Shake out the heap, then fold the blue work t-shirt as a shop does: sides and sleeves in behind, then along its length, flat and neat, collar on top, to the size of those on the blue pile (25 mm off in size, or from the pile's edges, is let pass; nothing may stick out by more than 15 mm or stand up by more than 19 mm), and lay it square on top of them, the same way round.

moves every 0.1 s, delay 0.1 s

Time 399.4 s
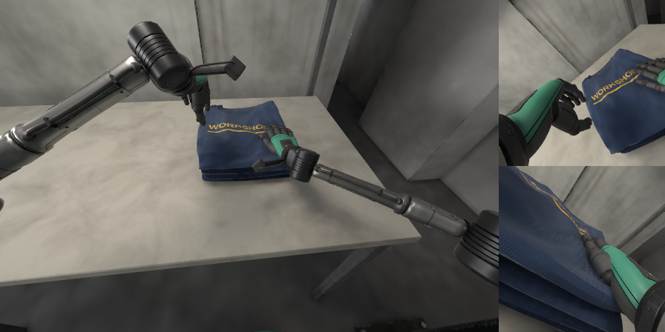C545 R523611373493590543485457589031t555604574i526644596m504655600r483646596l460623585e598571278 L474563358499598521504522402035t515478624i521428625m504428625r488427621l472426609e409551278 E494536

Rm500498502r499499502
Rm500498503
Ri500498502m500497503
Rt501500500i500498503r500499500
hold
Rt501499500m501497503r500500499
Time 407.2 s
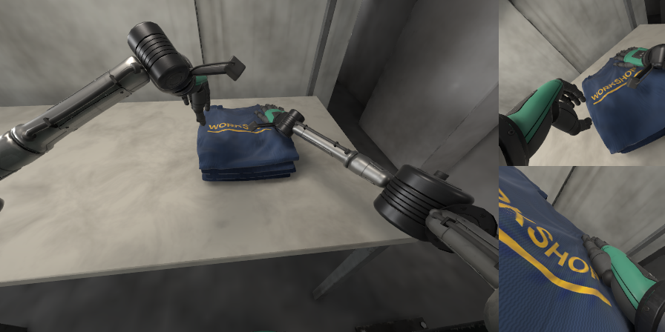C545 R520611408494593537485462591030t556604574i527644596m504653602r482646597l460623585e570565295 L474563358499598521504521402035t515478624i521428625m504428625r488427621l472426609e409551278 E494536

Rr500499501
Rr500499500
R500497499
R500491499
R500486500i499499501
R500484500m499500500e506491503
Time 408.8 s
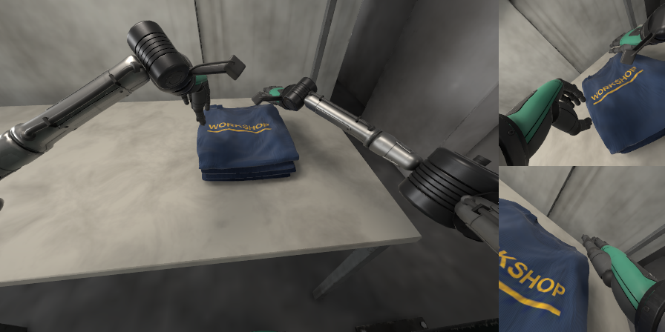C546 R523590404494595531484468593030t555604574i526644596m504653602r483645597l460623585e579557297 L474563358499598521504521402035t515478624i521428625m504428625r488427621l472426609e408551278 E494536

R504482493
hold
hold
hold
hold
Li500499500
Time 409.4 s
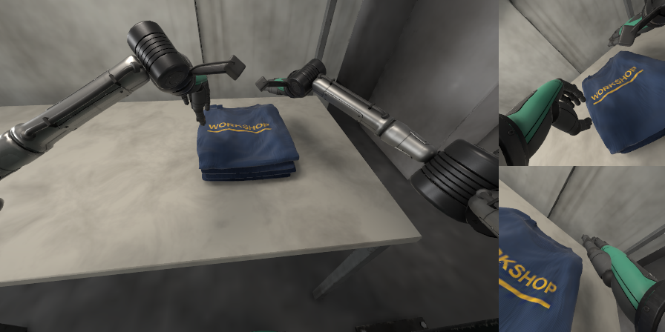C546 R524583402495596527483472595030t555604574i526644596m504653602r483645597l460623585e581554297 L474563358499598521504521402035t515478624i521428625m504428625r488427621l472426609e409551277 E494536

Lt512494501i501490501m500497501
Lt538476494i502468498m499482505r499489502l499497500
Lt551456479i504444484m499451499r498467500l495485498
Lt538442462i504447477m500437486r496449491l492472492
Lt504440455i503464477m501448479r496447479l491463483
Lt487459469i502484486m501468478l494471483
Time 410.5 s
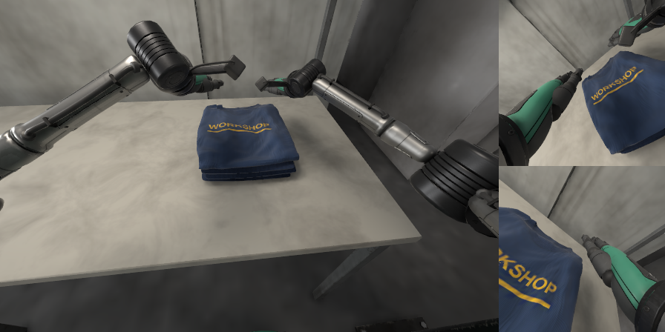C546 R524583402495596527483472595030t555604574i526644596m504653602r483645597l460623585e581554297 L474563358499598521504521402030t557397574i527356597m504347602r483357599l461380588e409551278 E494536

R506482501495501499500 L508532505508499501500
R506481501495501499500e497484505 L509534506508499500500e501515495
R506480501495501499500 L509533505508500500500
R507480501495501499500 L508533505508500500500
R506481500495501499500 L509534505508499500500
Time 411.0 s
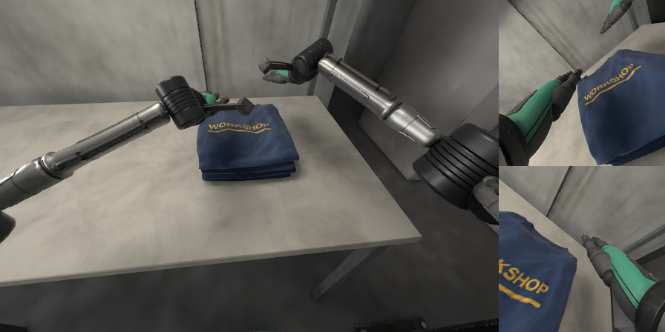C546 R527575402496598520483480597030t555604574i526644596m504653602r483645597l460623585e580547299 L478577361498595532505532405030t555396574i527356597m504346602r483355598l460377585e409558275 E494536

R506482500495501499500 L509533505508499500500
R505485500496500499500 L507527504
R503489500497500499500 L503520502
R501493499497500499500 L501515502501500500500
R501493500 L501515501e502503499
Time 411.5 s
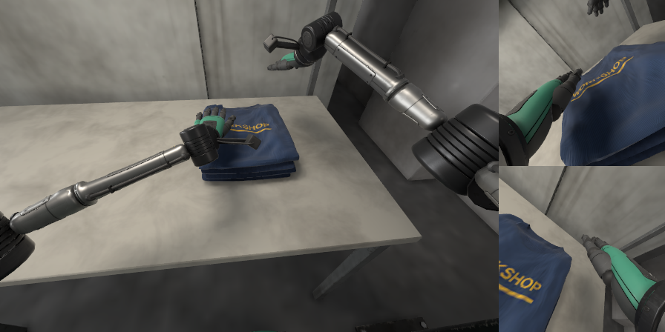C546 R530567402498599512484488598030t555604574i526644596m504653602r483645597l460623585e577542300 L481592364498591541505541409030t555396574i527356597m504346602r483355598l460377585e412566273 E494536

R502493500498500500500 L502515501
R502493500498500500500 L502515501
R502494499497500500500 L502516501
R501493499 L501515501
R501495499498500500500 L500510501
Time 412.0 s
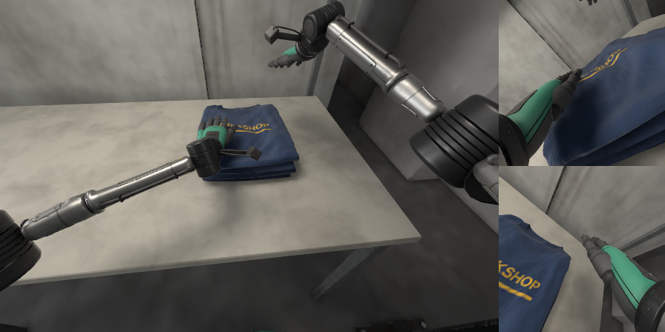C546 R530564401499600508484492598030t555604574i526644596m504653602r483645597l460623585e574540301 L482600365498591542505542409030t555396574i527356597m504346602r483355598l460377585e413569273 E494536

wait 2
R500500500
hold
L500500500
L500503500
L500505500
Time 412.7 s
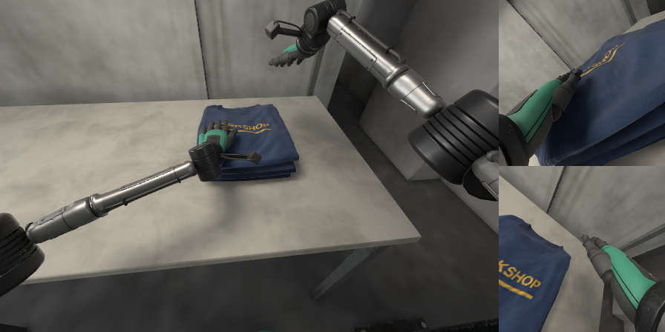C546 R530563401499600506484494598030t555604574i526644596m504653602r483645597l460623585e573538302 L482602365498591542505542409030t555396574i527356597m504346602r483355598l460377585e414570272 E494536

L500506499
L500505499
L500506500
L500506500
L500506500
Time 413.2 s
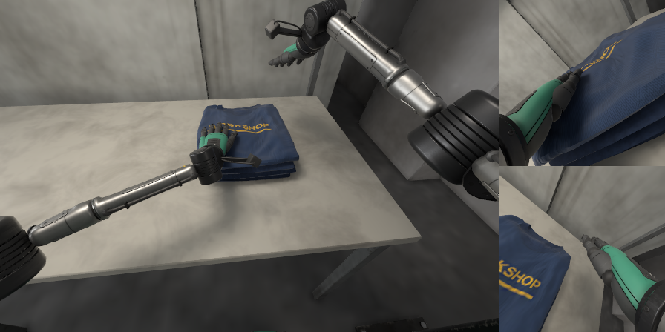C546 R530563401499600506484494598030t555604574i526644596m504653602r483645597l460623585e573538302 L482605365498591542505542409030t555396574i527356597m504346602r483355598l460377585e414571272 E494536

L501505500
L501505500
L500506499
L500506499
L500506500
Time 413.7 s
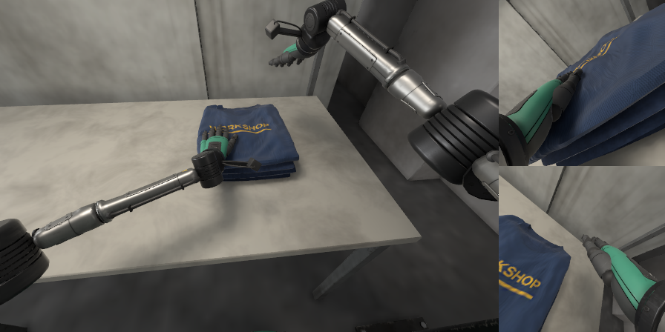C546 R530563401499600506484494598030t555604574i526644596m504653602r483645597l460623585e574538302 L482608365498591542505542409030t555396574i527356597m504346602r483355598l460377585e415572271 E494536

L500507500e501499501
L500507500i500500499m500501501
L499507500i500501499
L500507500i500500499
Li500500499m500502502
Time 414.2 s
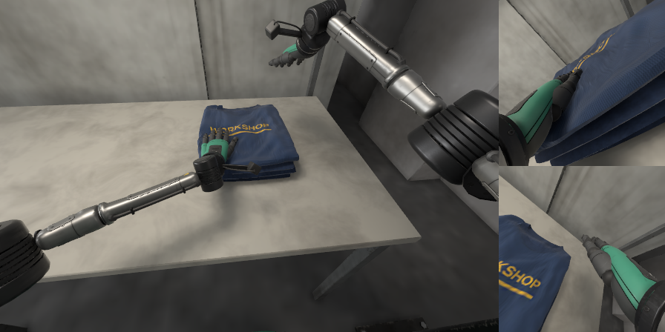C545 R530563401499600506484494598030t555604574i526644596m504653602r483645597l460623585e573539302 L482611366498590543505543410030t555396574i527357598m504346601r482355597l460377584e415572271 E494536

L500500500500500500500i500501498l500501501
L499500500499500500500
Li500500497r500501501
Li500500498m500502502
L500501499l499500501
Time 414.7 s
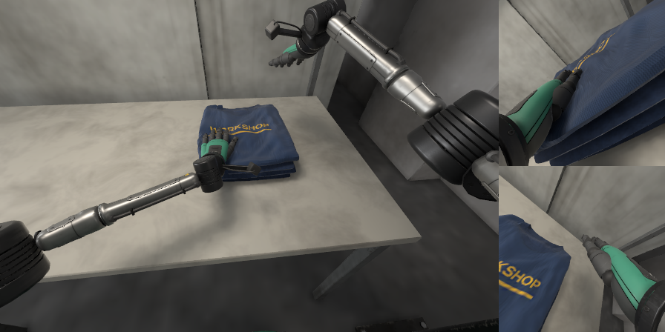C545 R530563401499600506484494598030t555604574i526644596m504653602r483645597l460623585e573539302 L482610366497590543505543410029t555396574i527357595m504346601r483355597l460377585e415573271 E494536

Li500500501
Lt501500500i500500502
Li500500503l500501501
Li500502504m501502503
Lt501500500i500500501
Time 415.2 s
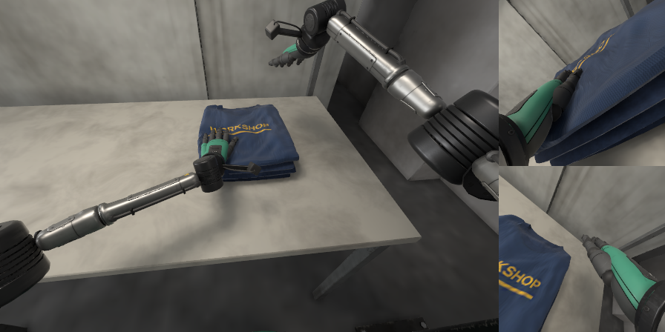C545 R530563401499600506484494598030t555604574i526644596m504653602r483645597l460623585e573539302 L482610366497590543505543410030t556396574i527356596m504346601r482355597l460377585e415573271 E494536

hold
Lt499500500
L500498499498500500500t497499500m500502502
L500492499i500501501r499500501l501501500
L500487500t499500500
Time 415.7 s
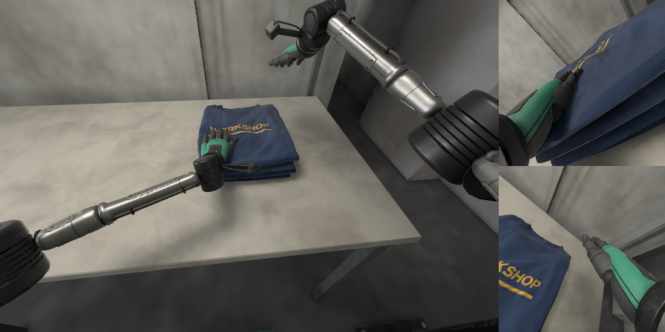C545 R530563401499600506484494598030t555604574i526644596m504653602r483645597l460623585e573539302 L482610365497591542505542410029t556396574i527356596m504347602r482355597l460377585e415572271 E494536

L500484501
L500482501m500500499r500499499l500499499
L500482500499500500500m500499498r501498498l500499500
L500483500m500498498
L500484500
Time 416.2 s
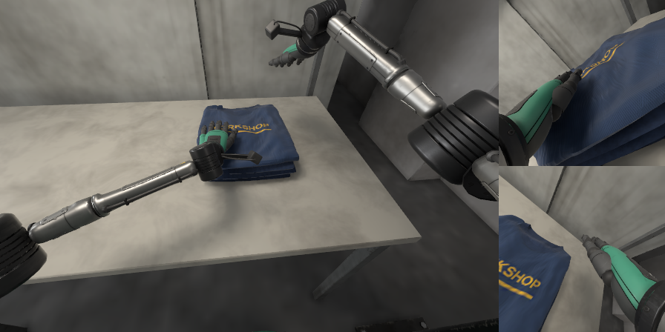C545 R530563401499600506484494598030t555604574i526644596m504653602r483645597l460623585e573539302 L482602365497591541505541409029t556396574i527357597m504348602r482354597l460377585e414570272 E494536

L499485506
L497487516499500500500e504489509
L496490524498500500500
L495491527497499500500
L495492527497500499500
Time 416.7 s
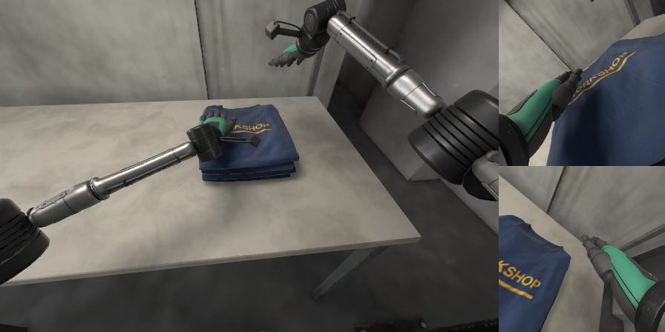C545 R530563401499600506484494598030t555604574i526644596m504653602r483645597l460623585e573539302 L481596372497592539505539408030t556396574i527357597m504346602r483354597l461377585e416566276 E494536

L495491527498500499500
L495493526499500500500
L496498525
L496502524
L496503524
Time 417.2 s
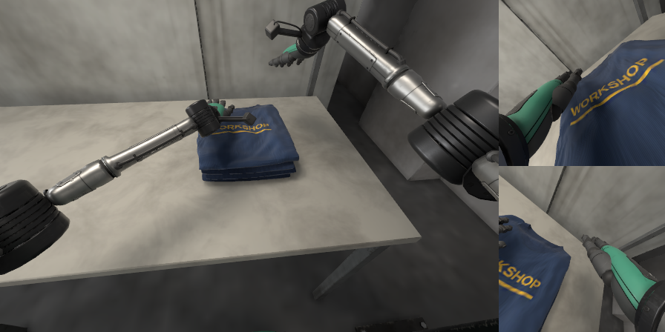C545 R530563401499600506484494598030t555604574i526644596m504653602r483645597l460623585e573539302 L479593385497593536506536407030t556396574i527357597m504346602r483354597l461377585e422562281 E494536

L496503524
L496503524e517491508
L496503524e518490509
L496502525
L497505520
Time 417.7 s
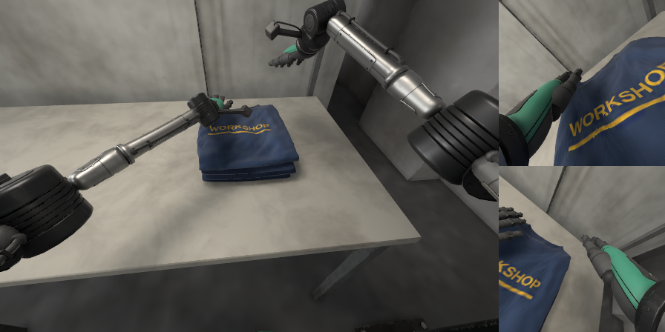C545 R530563401499600506484494598030t555604574i526644596m504653602r483645597l460623585e573538302 L477595398497593536506536407030t556396574i527357597m504346602r483354597l461377585e431558285 E494536

L498507511
L499510504
L499511501
L500511502
L500511502
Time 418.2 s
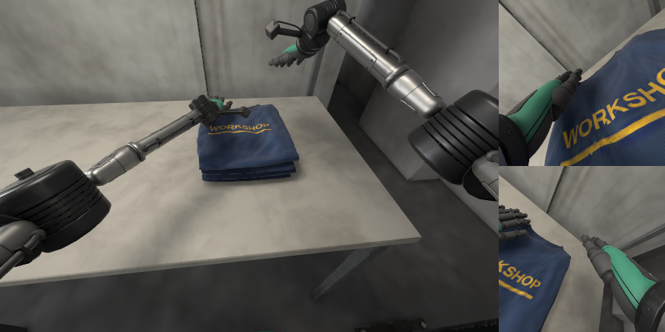C545 R530563401499600506484494598030t555604574i526644596m504653602r483645597l460623585e574539302 L476600402497593536506536407030t556396574i527357597m504346602r483354597l461377585e437558287 E494536

L500509501
L500505500
hold
hold
hold
L500501500
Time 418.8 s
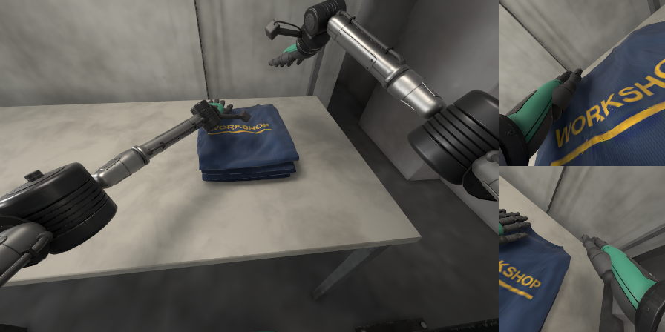C545 R530563401499600506484494598030t555604574i526644596m504653602r483645597l460623585e573539302 L476603403497593536506536407030t556396574i527357597m504346602r483354597l461377585e439559286 E494536

L499503501
L500504501
L500505500
L501505500
L500505500
